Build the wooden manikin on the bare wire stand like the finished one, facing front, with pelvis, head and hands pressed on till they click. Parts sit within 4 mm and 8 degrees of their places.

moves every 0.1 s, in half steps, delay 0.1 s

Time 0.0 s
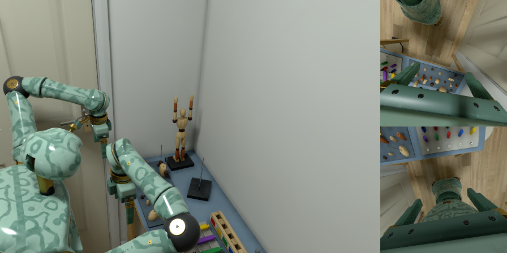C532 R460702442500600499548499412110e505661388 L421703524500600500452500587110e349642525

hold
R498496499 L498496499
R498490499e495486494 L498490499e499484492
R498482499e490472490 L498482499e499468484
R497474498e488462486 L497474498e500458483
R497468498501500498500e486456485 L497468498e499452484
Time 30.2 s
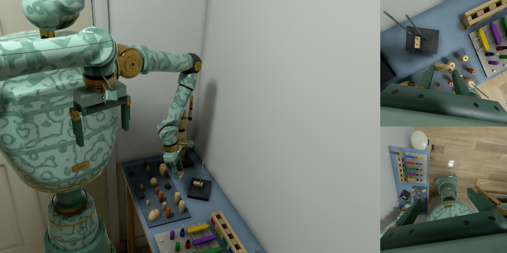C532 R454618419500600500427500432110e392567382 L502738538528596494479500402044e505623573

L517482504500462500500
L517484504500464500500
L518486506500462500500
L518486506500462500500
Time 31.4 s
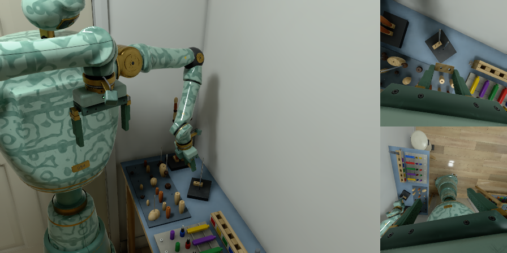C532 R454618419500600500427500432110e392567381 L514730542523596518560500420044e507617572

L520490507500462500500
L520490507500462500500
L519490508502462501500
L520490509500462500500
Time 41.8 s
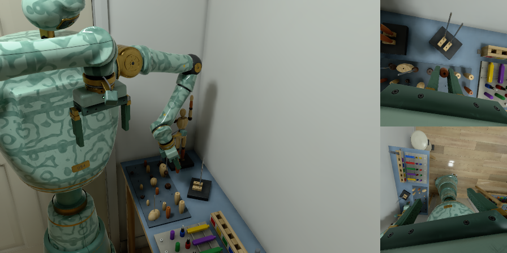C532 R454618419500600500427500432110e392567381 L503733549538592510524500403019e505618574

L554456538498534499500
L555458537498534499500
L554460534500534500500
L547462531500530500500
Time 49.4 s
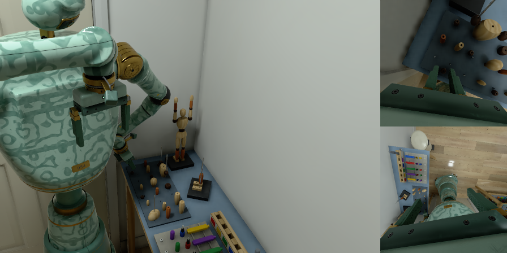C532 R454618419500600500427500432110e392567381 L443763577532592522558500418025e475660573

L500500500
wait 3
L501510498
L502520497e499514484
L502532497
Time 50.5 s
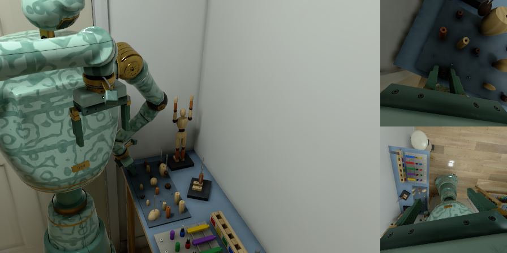C532 R454618420500600500427500432110e392567381 L443772577532592522557500418025e472666568

hold
hold
L500500500500500500475
hold
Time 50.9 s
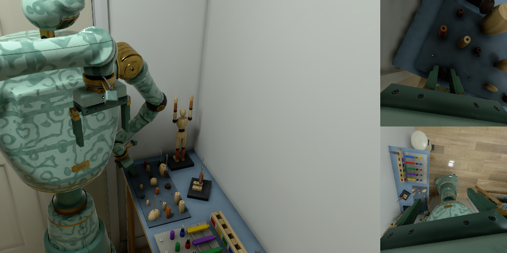C532 R454618419500600500427500432110e392567381 L443773577532592522558500418016e471666568

hold
L498500499
hold
hold
L500500500
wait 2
L500486500
L504468498
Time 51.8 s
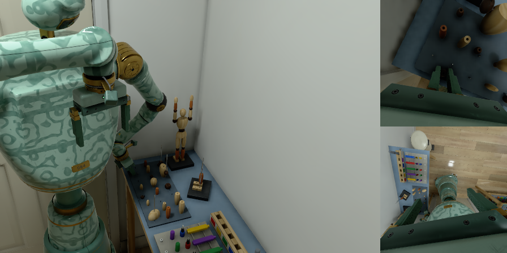C532 R454618419500600500427500432110e392567381 L443772576532592522558500418016e472665568

L524450487500506500500
L547436475500512500500
L568434463500518500500
L581440455500522500500
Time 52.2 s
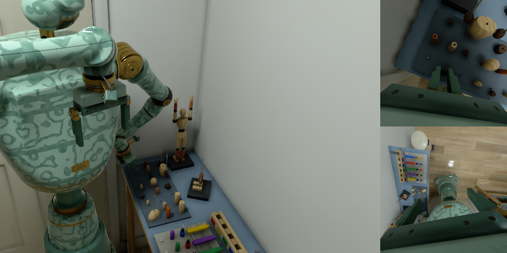C532 R454618420500600500427500432110e392567381 L450761573533592521553500415016e482656572

L588444452501524498500
L590446453500524497500e564442496
L593446456498526499500
L594448461500526500500
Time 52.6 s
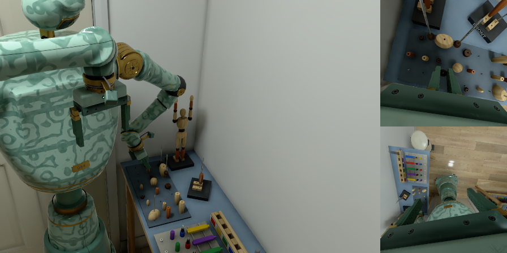C532 R454618419500600500427500432110e392567382 L468749563536592515538500407016e496643572

L595448467500528500500
L596450472498528499500
L599450482498530499500
L600450490498532499500
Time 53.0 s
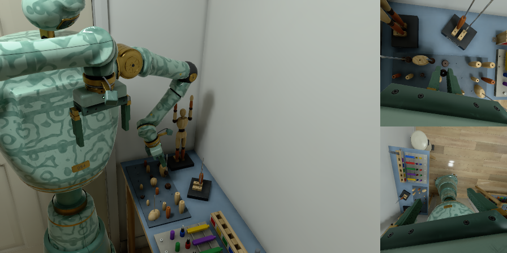C532 R454618419500600500427500432110e392567382 L489739556538592507518500402016e503626574

L600454500498532499500
L601458510498532499500
L597462515501532498500
L590464512501528498500
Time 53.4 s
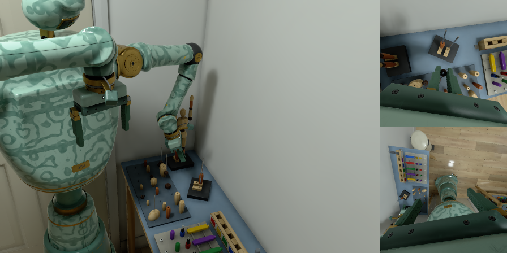C532 R454618419500600500427500432110e392567382 L510729557539592498494500400016e504609576

L567476506500518500500
L543490501
L521498498
hold
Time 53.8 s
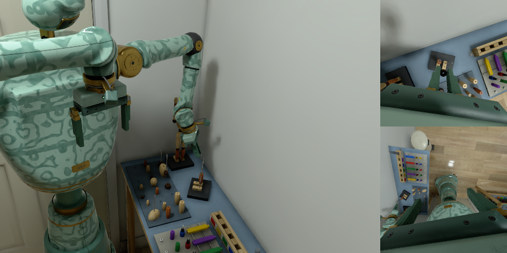C532 R454618419500600500427500432110e392567381 L523725558538592494483500401016e504604576

hold
hold
hold
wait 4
L514500505
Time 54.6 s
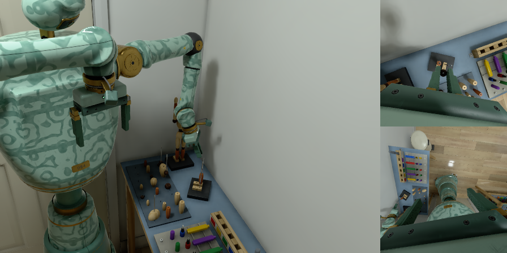C532 R454618419500600500427500432110e392567381 L523725558538592494484500401016e504604576

L527502510
L529504511
L521506508
L512508504
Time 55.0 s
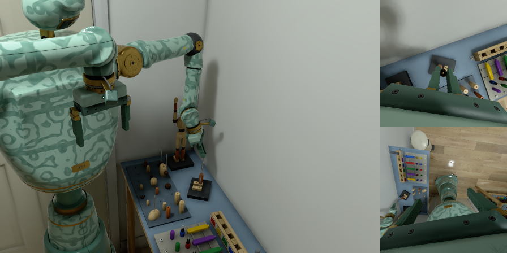C532 R454618420500600500427500432110e392567381 L529726560538592494484500401016e504604576

L503512502
L500514500
L500514500
hold
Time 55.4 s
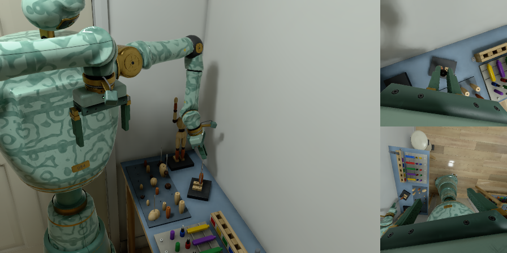C532 R454618419500600500427500432110e392567381 L529729560538592494484500401016e505607576

L499502502
L499500502
hold
L500502500
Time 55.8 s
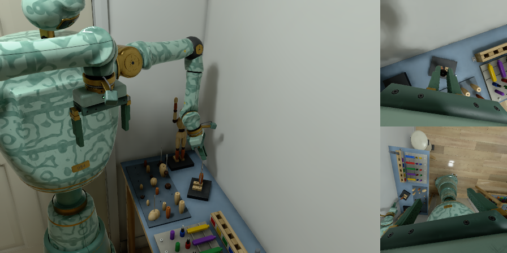C532 R454618419500600500427500432110e392567381 L529730560538592494484500401016e505608575

L500512500
L500526500
L500548500
L500568500
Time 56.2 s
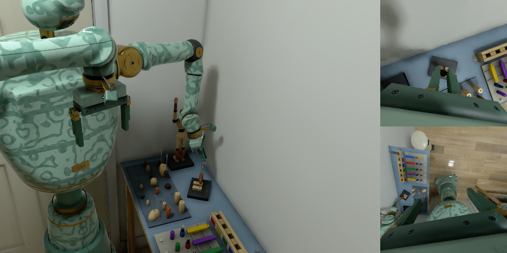C532 R454618419500600500427500432110e392567381 L529736560538592494484500401016e505614575

L500574500
L500572500
L499552502
L499532502500500500510
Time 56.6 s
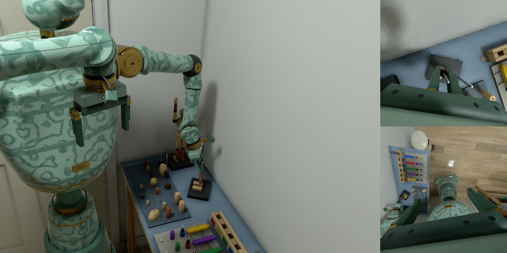C532 R454618420500600500427500432110e392567381 L529750560538592494483500401016e505627571

L498514499500500500507
L498504499
hold
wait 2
L500486500
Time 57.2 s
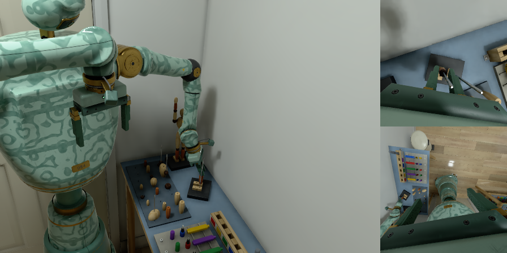C532 R454618419500600500427500432110e392567381 L529752560538592494483500401023e505629571

L496470502
L480450503
L464436506
L449426506500498500500
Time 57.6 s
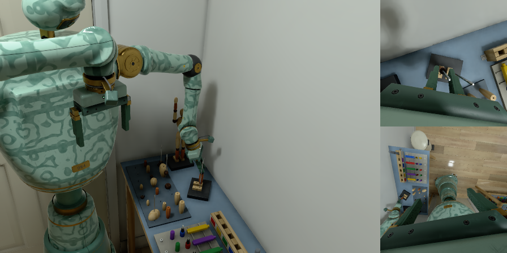C532 R454618420499600500427500432110e392567382 L527744560538592494484500401023e505620574

L439422503500496500515
L429426496500492500500
L423440487500486500500
L428468473500480500500
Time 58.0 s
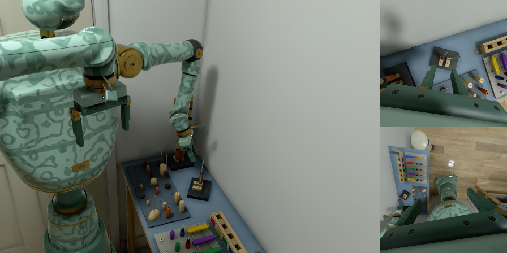C532 R454618420499600500427500432110e392567382 L513729560539592496488501401038e505607576

L435494464499472502500
L449514451499468502500
L465524446500466500500
L477530442500464500500
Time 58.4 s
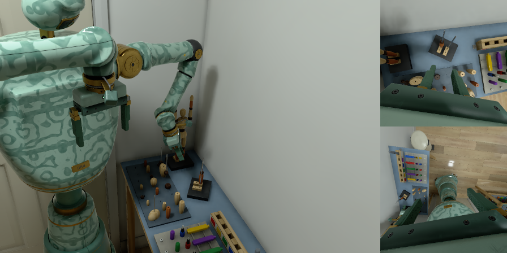C532 R454618420500600500427500432110e392567382 L501728552539592503509500400038e505616575

L486532441500462500500
L490534441500464500500e508568469
L492536443500464500500
L496542443500466500500
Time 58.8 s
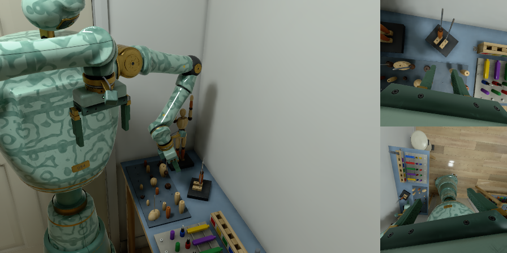C532 R454618420500600500427500432110e392566381 L498735539537592514535500406038e506631568

L498552447499466502500
L506566460499472502500
L511574478500480500500
L512558494500490500500
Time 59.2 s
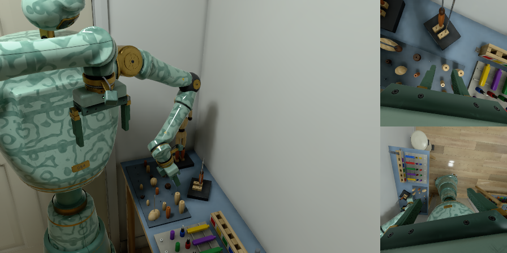C532 R454618419500600500427500432110e392567381 L499748530532592522555500417038e504645560

L509536501500496500500
L505516503
L502506501
hold
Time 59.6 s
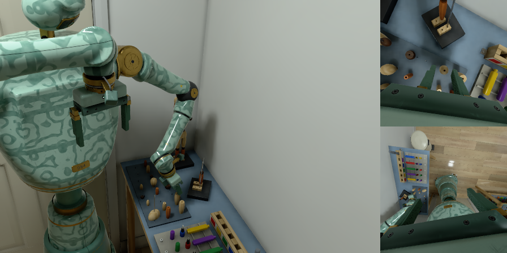C532 R454618419500600500427500432110e392567381 L501755530532592523558500418038e503648558

hold
hold
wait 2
L503510500
L506522499
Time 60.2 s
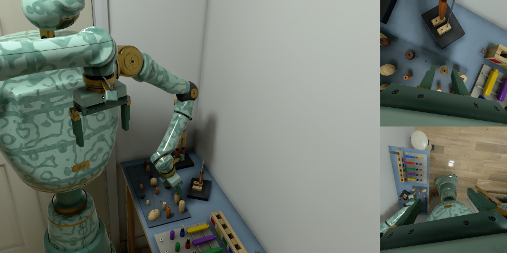C532 R454618419500600500427500432110e392567381 L501756530532592523558500418038e503649558

L504534498
L503540500
L500534500
L498524499
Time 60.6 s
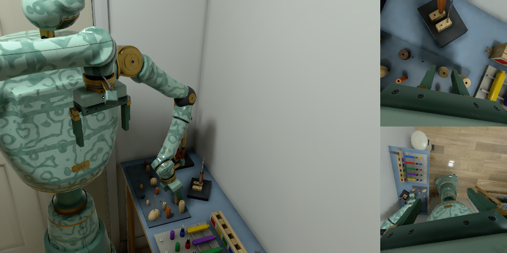C532 R454618419500600500427500432110e392567381 L502764529532592523558500418038e501654555

hold
hold
L500500500
L500500500500500500462
L500500500
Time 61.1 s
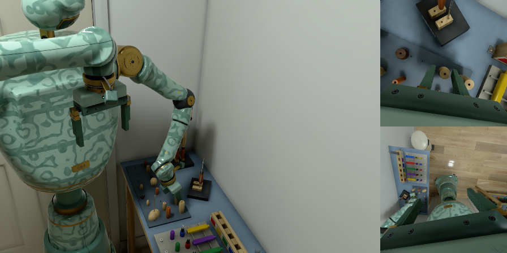C532 R454618419500600500427500432110e392567381 L501765529532592523558500418038e501655554

L500500500
hold
hold
hold
L500488500
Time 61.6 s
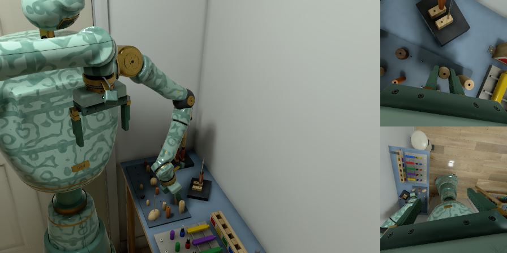C532 R454618419500600500427500432110e392567381 L501765529532592523558500418024e501655554

L502470501
L505444503500498500500
L509424509500494500500
L518410516500490500500
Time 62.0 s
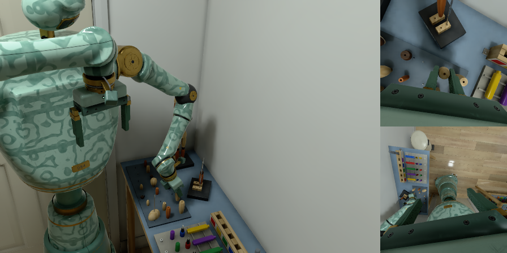C532 R454618419500600500427500432110e392567381 L502755530531592523559500419024e504647559

L529408521500486500500
L540408526500482500500
L545412530500478500500
L546414535502476501500
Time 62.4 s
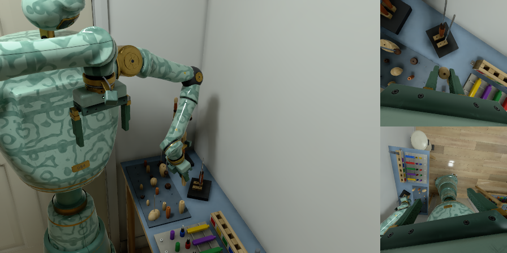C532 R454618419500600500427500432110e392567381 L510735535528592527569500427024e508630566

L551416539502474501500
L554424545500472500500
L555434554500470500500
L553456560500468500500
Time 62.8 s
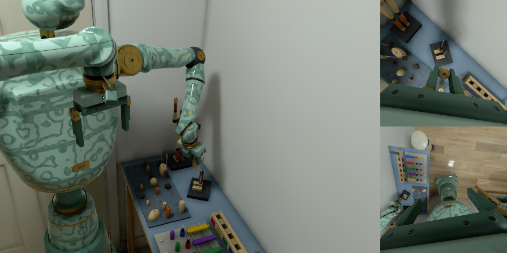C532 R454618419500600500427500432110e392567381 L521719544522592532582500443024e507612573

L548478561500470500500
L535496547500478500500
L521504532500488500500
L508504516500494500500
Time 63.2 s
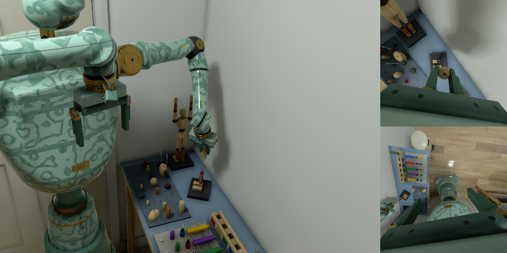C532 R454618420500600500427500432110e392567381 L529717554516592535590500457024e506607574

hold
hold
hold
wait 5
L497502515
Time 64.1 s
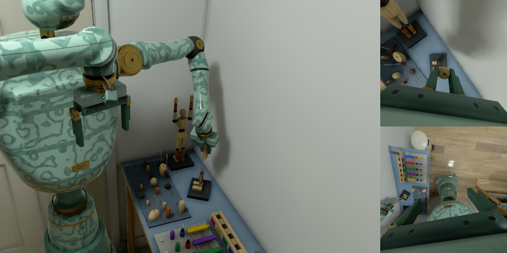C532 R454618419500600500427500432110e392567381 L530717555516592535591500458024e506607574

L495504528
L494506530
L494506523
L496508512
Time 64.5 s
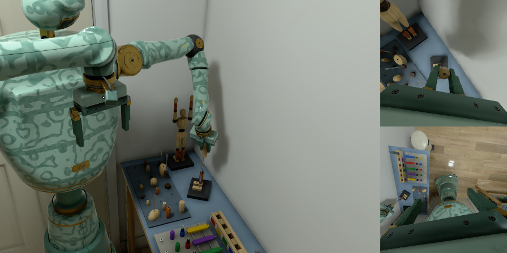C532 R454618420500600500427500432110e392567381 L529718560516592535591500458024e505605575

L500510503
L500514500
L500516500
hold
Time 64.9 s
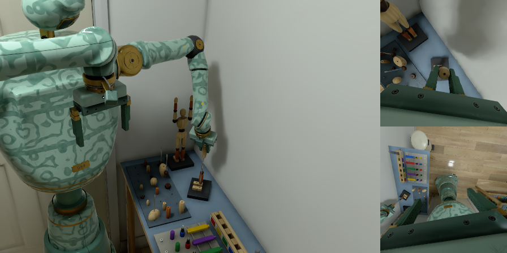C532 R454618419500600500427500432110e392567381 L529721561516592535591500458024e506608574

L500502500
hold
hold
L498510499
L498522499
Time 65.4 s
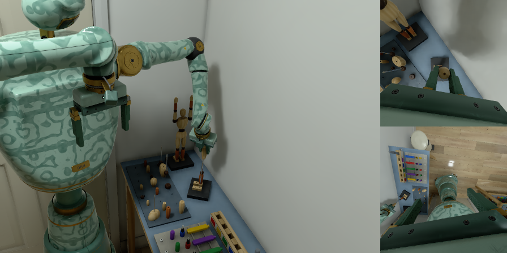C532 R454618419500600500427500432110e392567381 L529722561516592535591500458024e506609574

L500542500
L500558500
L500564500
L500560500
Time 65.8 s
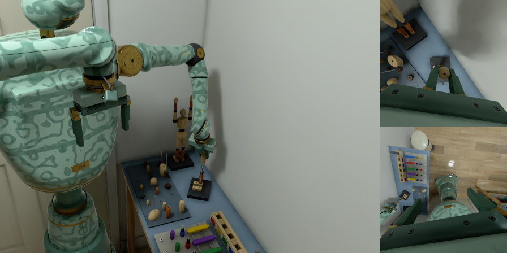C532 R454618419500600500427500432110e392567381 L528732561516592535591500458024e507618571

L500544500
L500528500501500498510
L500512500500500500506
L500504500500500500500
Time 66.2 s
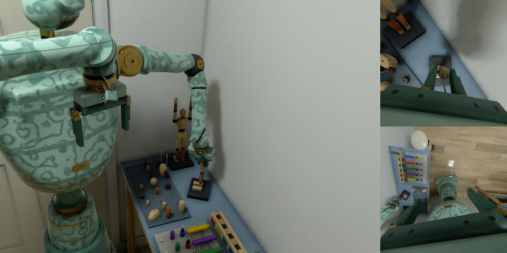C532 R454618420500600500427500432110e392567381 L528741561516592536591500458034e507624569

hold
L498498499
hold
hold
hold
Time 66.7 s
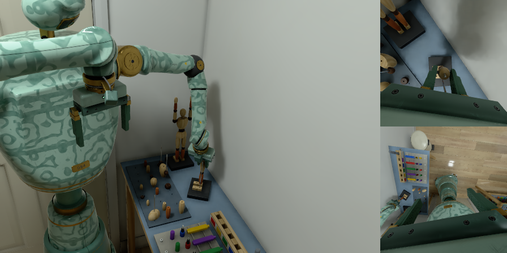C532 R454618419500600500427500432110e392567381 L528741561516592536591500458030e507624569

hold
L500484500
L498466499
L494440491500498500500
L486424478500494500503
